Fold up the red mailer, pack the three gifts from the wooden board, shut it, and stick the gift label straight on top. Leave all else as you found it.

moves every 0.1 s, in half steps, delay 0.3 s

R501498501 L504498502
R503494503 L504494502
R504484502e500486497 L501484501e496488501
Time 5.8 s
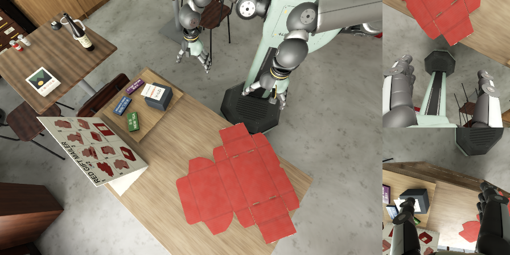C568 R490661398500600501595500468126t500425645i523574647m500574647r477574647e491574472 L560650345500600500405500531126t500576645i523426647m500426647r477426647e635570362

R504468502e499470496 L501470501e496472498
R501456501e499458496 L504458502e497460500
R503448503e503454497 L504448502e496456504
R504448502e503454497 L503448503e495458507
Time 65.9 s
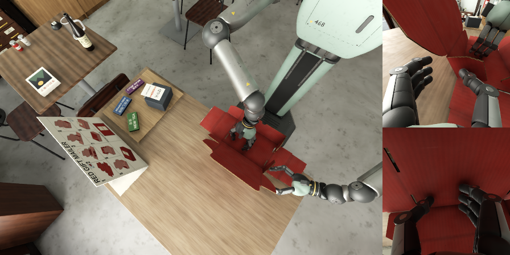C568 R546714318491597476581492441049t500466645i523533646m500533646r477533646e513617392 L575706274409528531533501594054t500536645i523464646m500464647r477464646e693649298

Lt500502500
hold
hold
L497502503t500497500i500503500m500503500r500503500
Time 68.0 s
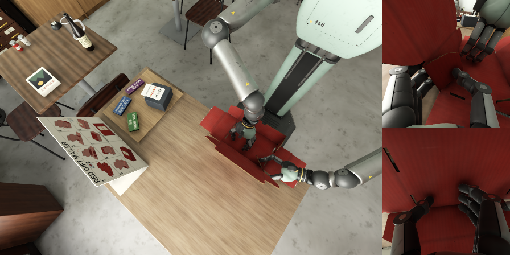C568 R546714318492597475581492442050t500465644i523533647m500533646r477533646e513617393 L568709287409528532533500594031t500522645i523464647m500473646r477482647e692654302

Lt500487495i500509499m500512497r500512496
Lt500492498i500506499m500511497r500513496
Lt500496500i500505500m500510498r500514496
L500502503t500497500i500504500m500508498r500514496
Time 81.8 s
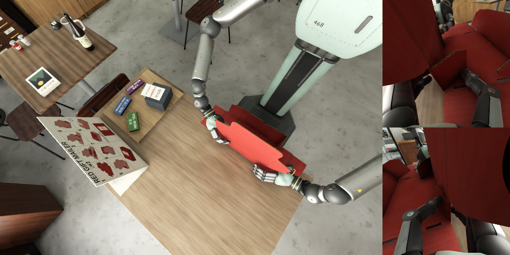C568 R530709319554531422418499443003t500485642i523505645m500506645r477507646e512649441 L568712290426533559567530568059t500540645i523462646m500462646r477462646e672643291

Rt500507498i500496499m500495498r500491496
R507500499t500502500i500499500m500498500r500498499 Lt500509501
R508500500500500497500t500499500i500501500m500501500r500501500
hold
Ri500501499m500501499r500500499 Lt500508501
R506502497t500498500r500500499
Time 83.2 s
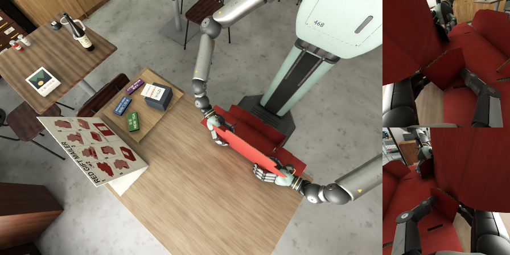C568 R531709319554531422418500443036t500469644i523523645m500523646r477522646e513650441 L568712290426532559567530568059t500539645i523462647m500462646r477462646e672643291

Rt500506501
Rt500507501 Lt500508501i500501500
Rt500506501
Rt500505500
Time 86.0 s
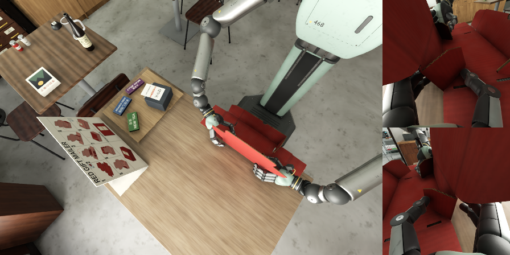C568 R529709320554531422418500443061t500457645i523535647m500535647r477535647e512649442 L568712290426532559567529568059t500539645i523462647m500462646r477462646e672643291

R484500512
R482498510
R481500509
R481500506
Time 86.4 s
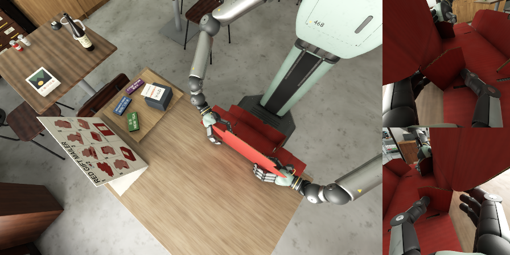C568 R525709323554531422418500443061t500457645i523535647m500535647r477535647e511648443 L568712290426532559567529568059t500539645i523462647m500462646r477462646e672643291

R481500506
R478500506501500501500
R477500510504500502500
R476498524507502505500t500501500 Lt500506501
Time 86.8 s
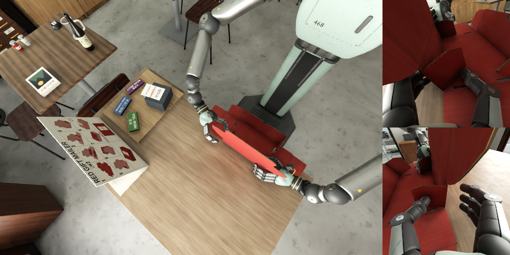C568 R521709325554531422418500443061t500457645i523535647m500535647r477535647e511647444 L568712290426532559567529568059t500539645i523462647m500462646r477462646e672643291

R481498542507500505500t500502500
R497500565504494502500t500503500
R514500581501488499500t500504500
R528500593499482499500
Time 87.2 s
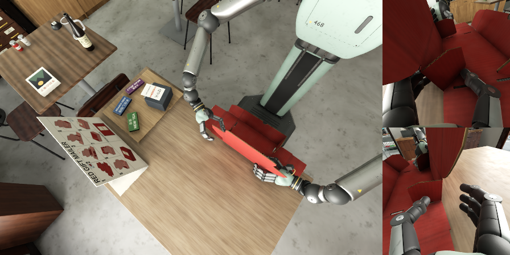C568 R516709329553535423417500443061t500457645i523535647m500535647r477535647e509645445 L568712290426532559567529568059t500539645i523462647m500462646r477462646e672643291

R535500601497478497500t500504500e495470551
R536500599495478494500e495468545
R536500599495480494500
R538502598496480496500 Lt500507501
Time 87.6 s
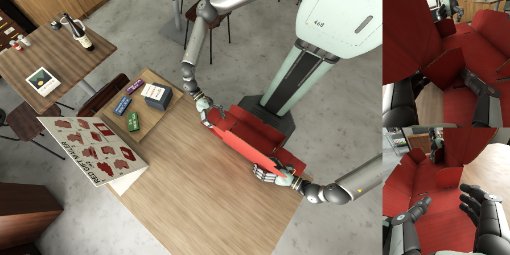C568 R520709348561535429424500435057t500460645i523535647m500535647r477535647e508640457 L568712290426533559567529568058t500539645i523462647m500462646r477462646e672643291

R541504595496480496500
R545510586496484496500 Li500503499
R552514566497488497500
R558514534
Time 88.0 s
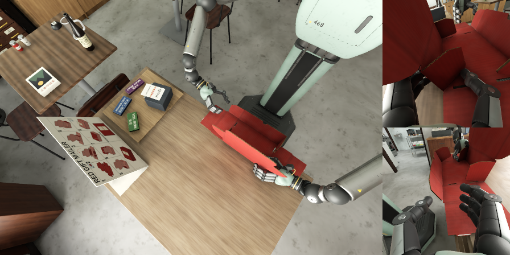C568 R529709370572530437434500425055t500462645i523535647m500535647r477535647e508633467 L568712290426533559567529568058t500539645i523462647m500462646r477462646e672643291

R557510500
R548502470
R531490451
R510482442
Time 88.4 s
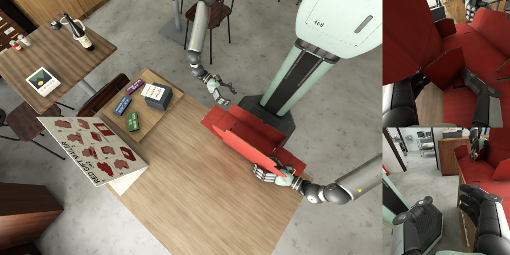C568 R540711382576528442439500420055t500462645i523535647m500535647r477535647e509631474 L568712290426533559567529568058t500539645i523462646m500462646r477462646e672643291

R496480442 Li500502500
R497482438i500502500
R506486438e493514460
R517494441e495516459
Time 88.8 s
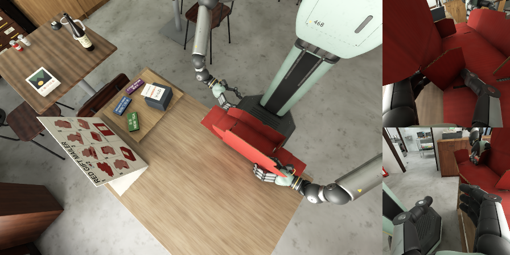C568 R545709372576528442439499420055t500462645i523534647m500535647r477535647e510634471 L568712290426533559567529568058t500539645i523462646m500462646r477462646e672643291

R527500446
R532504458i500503500
R525506472i500504500
R516504485 Li500502501
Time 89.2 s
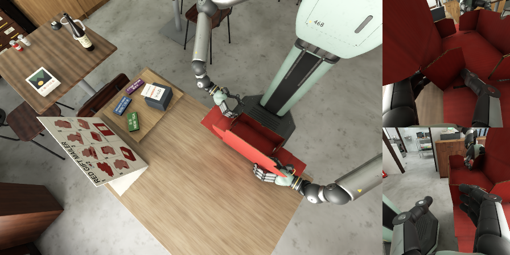C568 R546707360576528442440500420055t500463645i523534646m500535647r477535647e508638463 L568712290426533559567529568058t500539645i523462646m500462646r477462646e672643291

hold
hold
Ri500500501
Ri500499501
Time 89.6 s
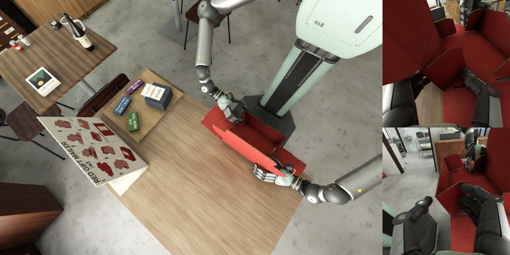C568 R552708353576528442440500420055t500463645i523537646m500535647r477535647e509641459 L568712290426533559567529568058t500539645i523462647m500462646r477462646e672643291

Rt500503500i500498500m500497500r500497500
R502502496t500505500i500495500m500495500r500495500 Li500502499
R502502493t500505500i500495500m500495500r500495500
R502502490t500505500i500495500m500495500r500495500 Lt500508501
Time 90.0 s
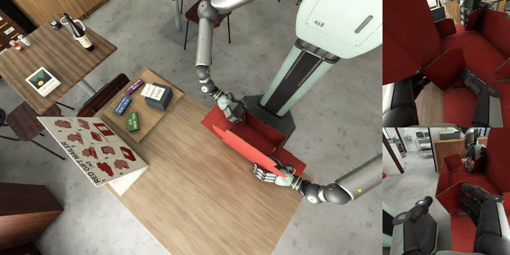C568 R552708353576528442439500420055t500463645i523537647m500535647r477535647e509641459 L568712290426533559567529568058t500539645i523462647m500462646r477462646e672643291

R503504489t500505500i500495500m500495500r500495500
R504504486t500505500i500495500m500495500r500494500
R504504486t500505500i500495500m500500499r500494500
R505504487t500505500i500494500m500502500r500501500
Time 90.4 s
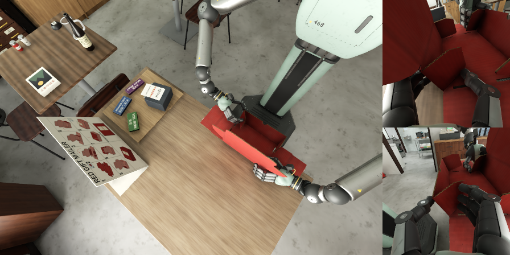C568 R552708352576528442439500420045t500467645i523532647m500530647r477530647e509642458 L568712290426533559567529568058t500539645i523462647m500462646r477462646e672643291

R503502489t500502500i500494500
R502502490t500499500i500494500r500503500
R502502490t500501500i500499500r500499500
Rt500508498i500498499m500497499r500495499
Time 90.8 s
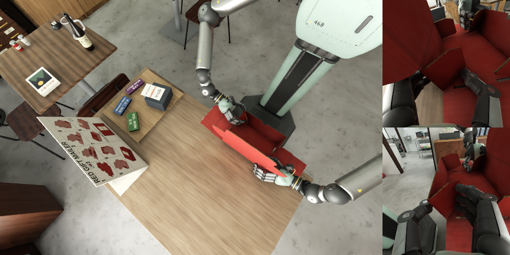C568 R553709349576528442440500420039t500472645i523526647m500529646r477526647e510643455 L568712290426533559567529568058t500539645i523462647m500462646r477462646e672643291

Rt500517495i500496498m500493498r500491498
Rt500522492i500492497m500490497r500489497
Rt500518494i500492498m500492499r500492498
Rt500514495i500490497m500493499r500493498
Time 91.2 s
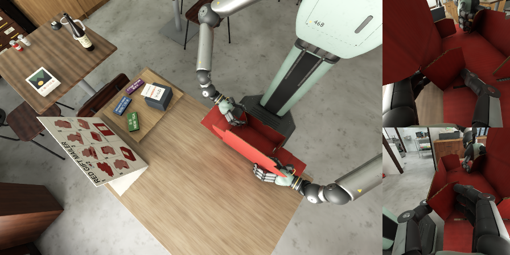C568 R553710348577528442440500420040t500472645i523523647m500529646r477526647e510644454 L568712290426533559567529568058t500539645i523462647m500462646r477462646e672643291

Rt500509497i500490498m500494499r500495499
Rt500508498i500491498m500495500r500495500
Rt500508498i500493499m500495500r500496500
Rt500508498i500494499m500496500r500496500
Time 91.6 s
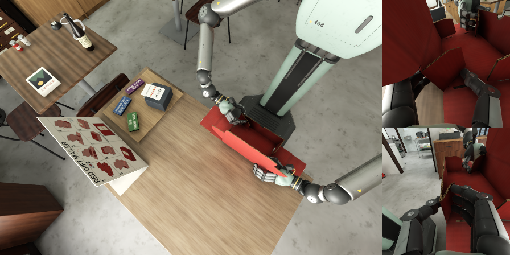C568 R553710348577528442440500420015t500487641i523517645m500519644r477516644e510644454 L568712290426532559567530568058t500539645i523462646m500462646r477462646e672643291

Rt500509497i500494499m500496499r500496499
Ri500493498m500496499r500496499
Rt500510496i500492498r500496499
Rr500495499 Lt500509500
